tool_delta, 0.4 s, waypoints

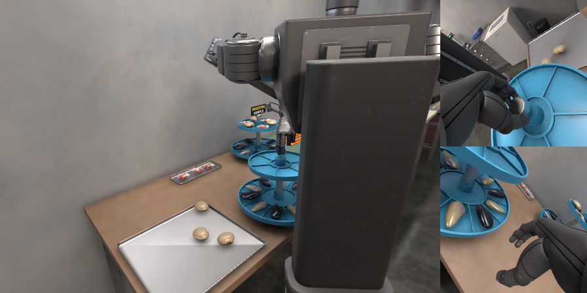R 407 433 888, 0 100 0, -87 0 50, 49, tips 13 9 104, 20 70 105, 5 70 105, -8 34 55, -18 33 50. L 202 323 797, 2 100 -2, 37 1 93, 25, tips 17 -21 104, 19 -61 105, 4 -57 105, -8 -36 47, -18 -35 43. Base. Camera 566, -2 35 94, 100 5 0

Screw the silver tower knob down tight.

R500501500500500500501t500500500i500500500m500500500l500500500 L501500500500500501509t499506500i499495500m500494500r500500500l500500500 B500500500
